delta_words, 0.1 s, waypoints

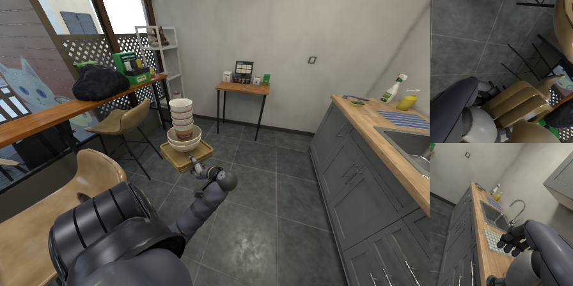R 574 290 -60, 29 89 34, 57 -45 69, 46, tips 15 16 124, 21 77 126, 4 77 125, -13 78 122, -27 79 109. L -109 456 457, -63 -23 74, 16 -97 -17, 38, tips 15 -31 122, 21 -83 125, 4 -84 125, -13 -84 121, -27 -81 109. Base. Head 45 38. Camera 1509, 0 62 79, 100 0 0

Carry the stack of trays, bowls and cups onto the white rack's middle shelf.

R left 1 near 2 tipaway 0 close 1t501500500i499500500l500500500 L left 1 up 5 near 2 tipaway 2 tipleft 1 close 15t502481494i499521496m500515498r500508500l500503500 B507500514
